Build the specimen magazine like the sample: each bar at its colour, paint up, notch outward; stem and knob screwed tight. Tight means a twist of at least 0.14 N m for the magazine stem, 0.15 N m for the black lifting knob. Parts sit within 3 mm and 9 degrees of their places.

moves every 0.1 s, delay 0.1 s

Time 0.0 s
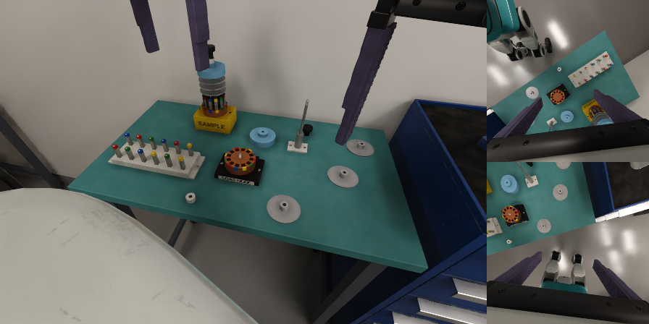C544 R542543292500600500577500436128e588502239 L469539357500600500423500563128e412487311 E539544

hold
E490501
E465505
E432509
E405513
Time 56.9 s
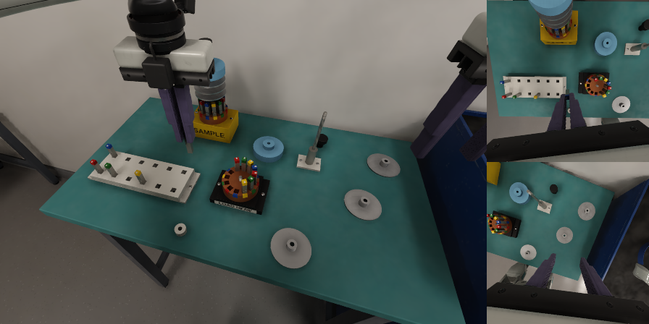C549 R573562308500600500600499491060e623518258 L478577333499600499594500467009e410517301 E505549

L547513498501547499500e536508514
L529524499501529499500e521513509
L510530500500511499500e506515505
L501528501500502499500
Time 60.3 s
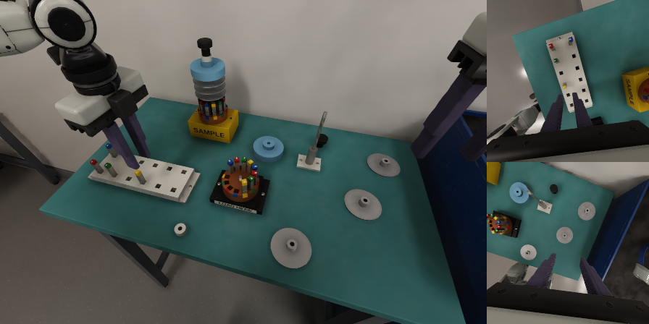C549 R573562308500600500600500491060e624518258 L442594332501600500533500594024e383524285 E505549

L496529500500495501500
L499521500
L499511500500500500500
hold
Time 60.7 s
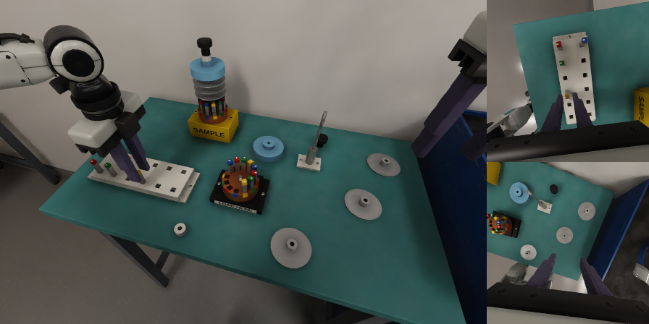C549 R573562308500600500600500491060e623518258 L441604332500600500528500596024e382528285 E505549

hold
hold
L500500500500500500476
hold
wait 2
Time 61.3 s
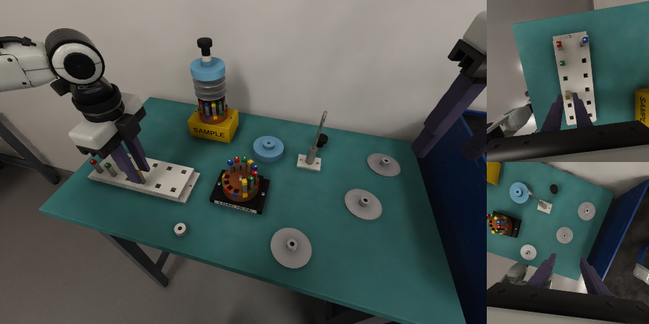C549 R573562308500600500600500491060e623518258 L440604332500600500528500596010e382528285 E505549

hold
hold
L500493500
L500481500
L501466500500501500500
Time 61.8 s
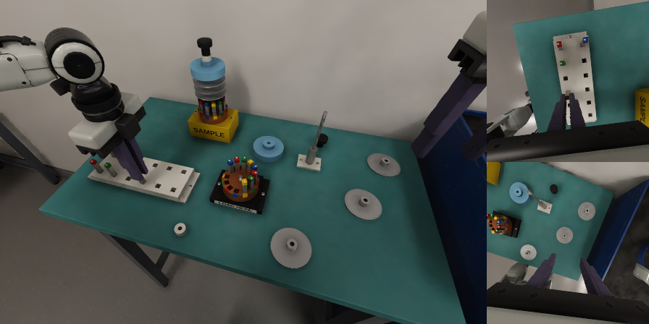C549 R573562308500600500600500491060e623518258 L440602331500600500528500596009e382527284 E505549

L503452500500503500500
L514449499500512500500e510477505
L531456498500527501500
L546470498500542501500
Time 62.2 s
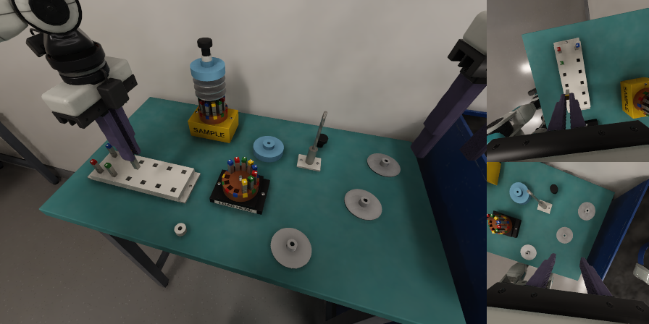C549 R573562308500600500600500491060e624518258 L445582331501600500541499591009e387519287 E505549

L556486497500551500500
L561497496500555500500e542496528
L563500496500557500500e546496526
L560504497500555499500e546501523
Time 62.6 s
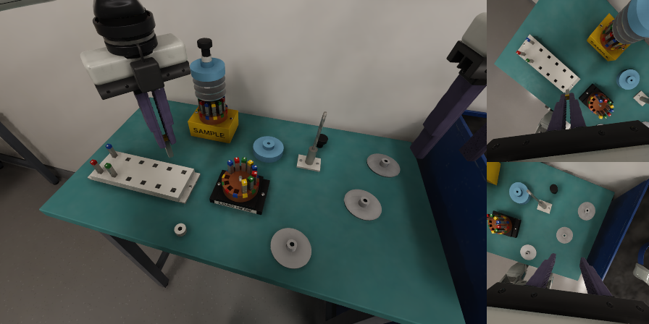C549 R573562308500600500600499491060e624518258 L470577330499600500593501536009e405516299 E505549

L554510497500549499500e542507519
L538519498500536499500e529511513
L518528499501518499500e512514507
L504530501e500515503
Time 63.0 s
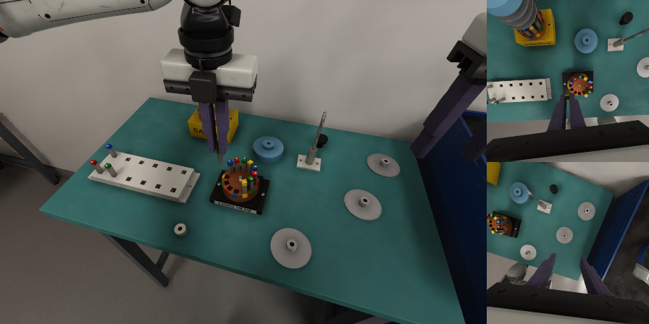C549 R573562308500600500600500491060e623518258 L489583328499600500596501473009e418521305 E505549

L499525501e496512501
L500518500
L500514500500500500500
L500509500
